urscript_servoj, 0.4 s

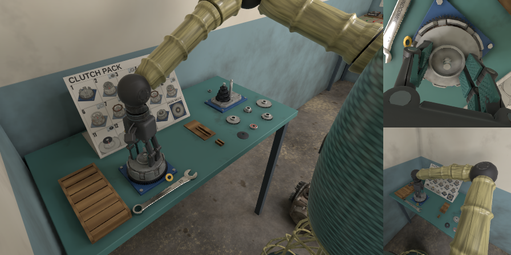R joints 110 5 64 99 108 64 -16, 639 197 75, -1 1 -100, 98 19 0, 58. Torso joints 638. Base. Camera 179 522 597, 51 -62 -60, -78 -63 -1
servoj([1.9121, 0.0924, 1.1141, 1.7233, 1.8830, 1.1134, -0.2819])
rq_move(124)
set_torso([0.638])
set_base([0.000, 0.000, 0.0000])

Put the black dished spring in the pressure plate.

servoj([1.9171, 0.1038, 1.1203, 1.7327, 1.8858, 1.1111, -0.2839])
rq_move(106)
set_base([0.000, 0.000, 0.0001])
